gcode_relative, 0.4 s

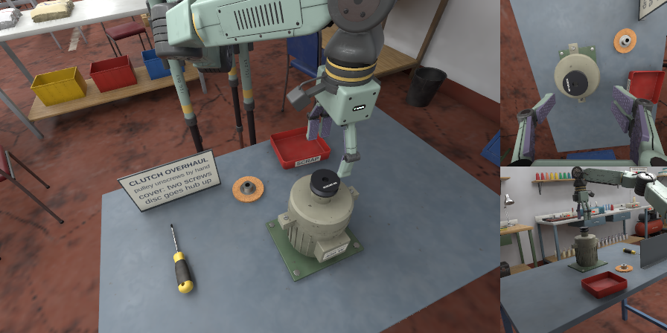R 805 95 304, 0 0 -100, -100 8 0, 92. Base. Camera 1074 -124 628, -66 16 -74, 32 95 -8

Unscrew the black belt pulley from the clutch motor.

G91 G1 X17.8 Y-12.3 Z-5.4 A0.0 B-0.1 C-15.0 S89.2
